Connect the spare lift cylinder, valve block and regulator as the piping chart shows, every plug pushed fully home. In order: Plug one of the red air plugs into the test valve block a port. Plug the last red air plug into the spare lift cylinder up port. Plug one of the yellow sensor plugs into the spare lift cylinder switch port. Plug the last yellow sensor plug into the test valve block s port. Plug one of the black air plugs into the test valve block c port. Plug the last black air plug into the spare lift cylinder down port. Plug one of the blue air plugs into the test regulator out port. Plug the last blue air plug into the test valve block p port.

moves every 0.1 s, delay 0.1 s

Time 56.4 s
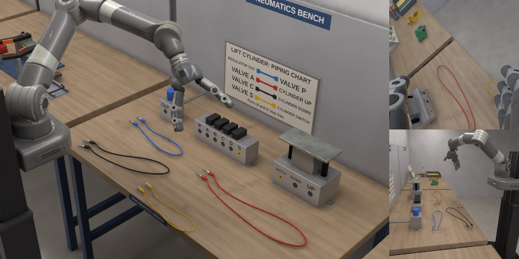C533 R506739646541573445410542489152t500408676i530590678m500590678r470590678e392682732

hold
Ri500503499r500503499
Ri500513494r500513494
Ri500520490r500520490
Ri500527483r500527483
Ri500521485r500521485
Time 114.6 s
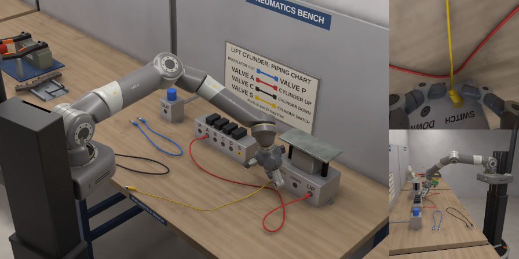C533 R574836683521597513467494594022t500476658i530625657m500522660r470624657e474720685

hold
hold
hold
hold
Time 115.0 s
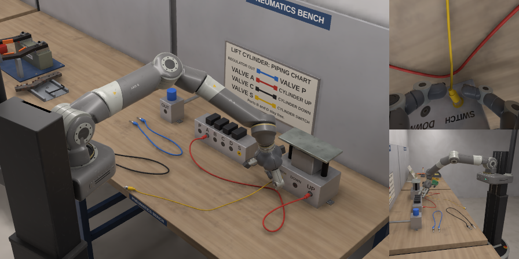C533 R574836683521597513467494594022t500476658i530625657m500522660r470624657e474720685

hold
hold
hold
hold
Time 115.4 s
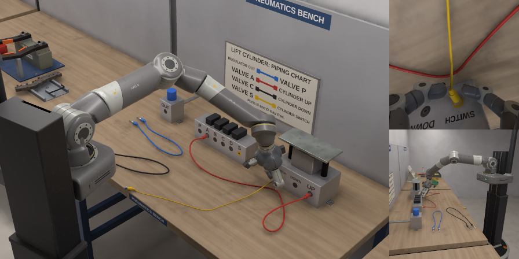C533 R574836683521597513467494594022t500476658i530625657m500522660r470624657e474720685

hold
hold
hold
hold
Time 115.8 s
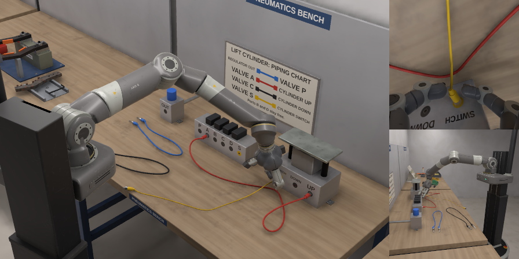C533 R574836683521597513467494594022t500476658i530625657m500522660r470624657e474720685

hold
hold
hold
R498495499
R496490497500499500500
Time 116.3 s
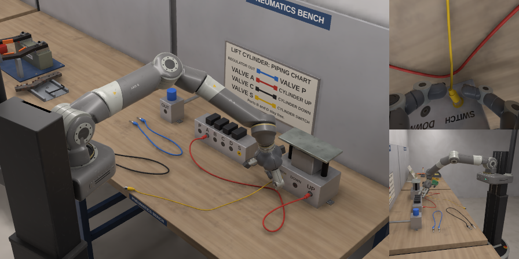C533 R574835683521597513467494594022t500476658i530625657m500522660r470624657e474719685

R490482493500497500500
R484477488500494500500
R478476487500490500500
R473480488500486501500
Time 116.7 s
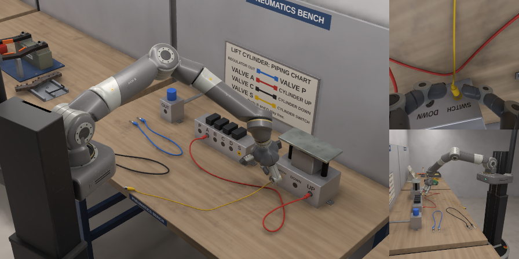C533 R567826679521597515458495591022t500476658i530625657m500522660r470624657e470709686

R470488493500483501500
R468495497500482501500
R468500500500482500500
R468500501500482500500
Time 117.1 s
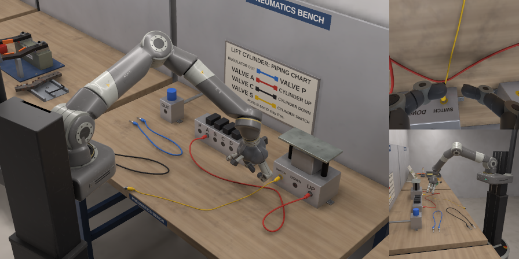C533 R555823677516597520438494578022t500476658i530625657m500522660r470624657e466701686

R468500500500482501500
R468501500500481501500e490492504
R469501501500481501500
R468501501500482501500
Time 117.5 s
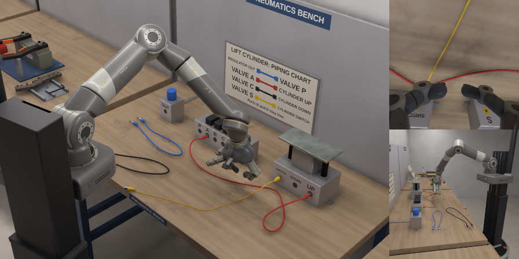C533 R539823677509597524416495555022t500476658i530625657m500522660r470624657e460695688

R468500501500482500500
R469500501500482500500
R468500501500481501500
R468500501500481501500
